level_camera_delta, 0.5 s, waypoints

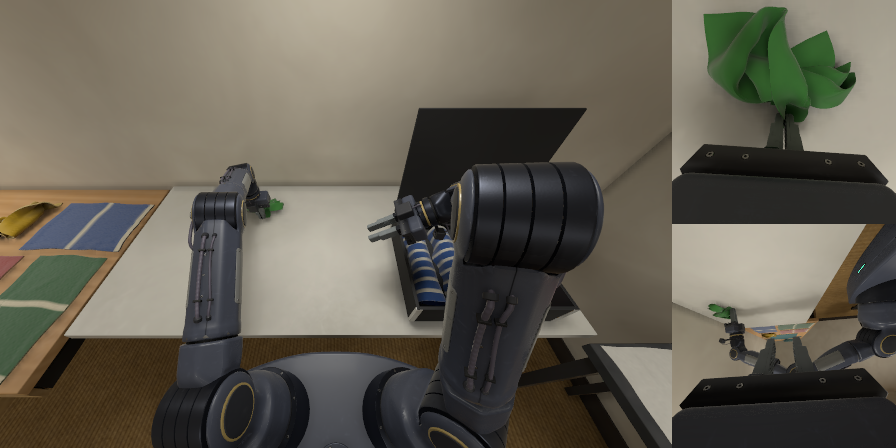R 96 450 364, -85 53 0, 0 0 -100, 25. L -305 672 634, 4 99 11, 100 -4 8, 3. Base. Head 0 49. Camera 686, 0 75 66, 100 0 0

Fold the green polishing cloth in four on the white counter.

R500500501 L502500500500499500503 B500499500 E499500
